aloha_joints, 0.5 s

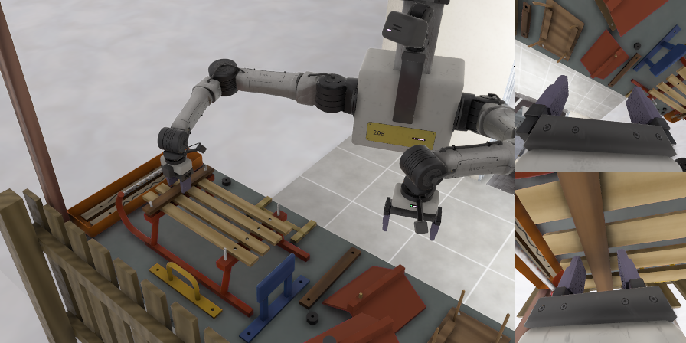R joints 89 97 -100 93 -90 80 17, 345 -661 194, 0 0 -100, 36 93 0, 52. L joints 110 16 -95 70 108 -97 54, 599 63 436, 0 0 -100, 0 -100 0, 94. Torso joints 334. Base. Camera 1547 22 1298, -75 -26 -62, -31 95 -2
[1.925, 0.276, -1.657, 1.215, 1.887, -1.700, 0.946, 1.00, 1.562, 1.684, -1.746, 1.619, -1.574, 1.389, 0.298, 0.56, 0.334, 0.000, 0.000, 0.000]

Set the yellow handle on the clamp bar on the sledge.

[1.925, 0.277, -1.657, 1.217, 1.887, -1.700, 0.947, 1.00, 1.562, 1.447, -1.663, 1.474, -1.558, 1.473, -0.074, 0.43, 0.334, 0.000, 0.000, 0.000]
